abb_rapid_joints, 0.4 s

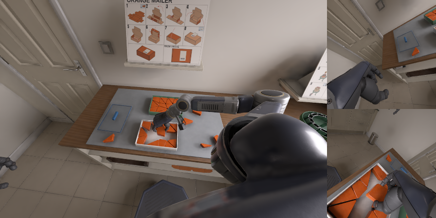R joints 70 78 -111 109 93 -42 -37, 389 -166 98, 1 0 -100, 36 93 1, 29, tips 15 17 124, 15 76 125, 6 44 63, -10 42 56, -22 41 51. L joints 104 85 -77 117 89 -66 3, 381 380 264, 0 0 -100, -99 17 0, 21, tips 15 -22 124, 15 -72 125, 6 -43 74, -10 -40 66, -21 -39 59. Torso joints 661. Base. Head -27 50. Camera 100 -35 668, 57 -30 -77, -46 -89 0
T_ROB_R: MoveAbsJ [70.2,78.0,-110.8,109.3,93.3,-42.3,-37.5], vmax, fine, tool0;
T_ROB_R: g_MoveTo 28.6;
T_ROB_R: Set_thumb [14.9,16.6,124.3];
T_ROB_R: Set_index [15.1,75.8,125.4];
T_ROB_R: Set_middle [6.1,44.5,62.9];
T_ROB_R: Set_ring [-10.4,41.9,56.1];
T_ROB_R: Set_little [-21.8,41.4,51.1];
T_ROB_L: MoveAbsJ [103.8,85.2,-77.3,116.6,89.5,-66.5,2.7], vmax, fine, tool0;
T_ROB_L: g_MoveTo 21.0;
T_ROB_L: Set_thumb [15.1,-21.8,124.0];
T_ROB_L: Set_index [15.1,-72.2,125.4];
T_ROB_L: Set_middle [6.1,-43.3,73.8];
T_ROB_L: Set_ring [-9.6,-40.4,65.8];
T_ROB_L: Set_little [-21.2,-38.8,59.4];
Set_torso [661.4];
Set_base [0.0,0.0,0.0];
Set_head [-27.3,50.0];

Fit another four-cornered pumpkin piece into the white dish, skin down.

T_ROB_R: MoveAbsJ [70.9,78.0,-110.8,109.3,95.6,-43.7,-41.0], vmax, fine, tool0;
T_ROB_R: g_MoveTo 13.3;
T_ROB_R: Set_thumb [15.4,29.1,122.3];
T_ROB_R: Set_index [16.1,65.0,123.6];
T_ROB_R: Set_middle [6.1,44.5,62.8];
T_ROB_R: Set_ring [-10.6,42.2,55.8];
T_ROB_R: Set_little [-21.3,40.7,51.2];
T_ROB_L: g_MoveTo 20.8;
T_ROB_L: Set_thumb [15.0,-21.8,123.9];
T_ROB_L: Set_index [14.9,-71.6,125.3];
T_ROB_L: Set_middle [6.0,-43.5,74.0];
T_ROB_L: Set_ring [-9.6,-40.4,65.4];
T_ROB_L: Set_little [-21.0,-38.8,59.5];
